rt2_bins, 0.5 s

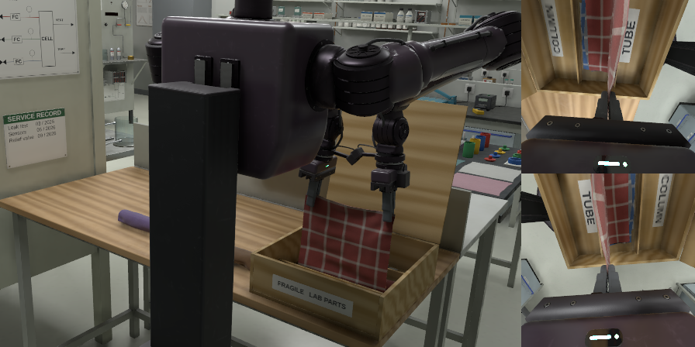R 402 -172 1092, -1 -9 -100, 100 0 -1, 2. L 403 39 1080, 0 12 -99, -100 0 0, 2. Base. Camera -807 -627 1544, 79 54 -28, 58 -82 4

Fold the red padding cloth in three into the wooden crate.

0 116 128 116 128 128 128 255 116 128 116 128 128 128 255 128 128 128
